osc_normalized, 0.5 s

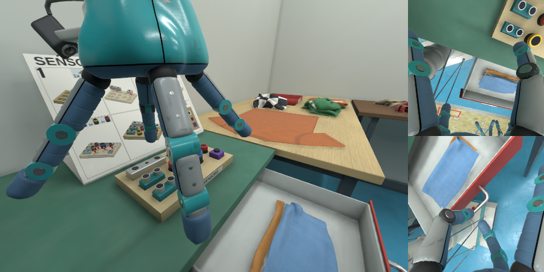R 284 -328 795, 31 46 -83, -57 -61 -55, 13, tips 0 -13 123, 96 0 109, 0 13 123, -96 0 109. L 298 37 932, 2 -3 -100, 89 46 0, 126, tips 0 73 123, 94 0 111, 0 -73 123, -95 0 110. Base. Head 0 22. Camera 170 0 1009, 93 0 -38, 0 -100 0

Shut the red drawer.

[-0.158, 0.007, -0.197, 0.077, -0.106, 0.047, 0.80, 0.000, 0.000, 0.000, 0.000, 0.000, 0.000, 0.000, 0.000, 0.000, 0.000, 0.000, 0.000, 0.027, 0.214, 0.032, 0.027, 0.009, -0.095, -1.00, 0.000, 0.000, 0.000, 0.000, 0.000, 0.000, 0.000, 0.000, 0.000, 0.000, 0.000, 0.000, 0.000, 0.000, 0.000, 0.000, 0.000]
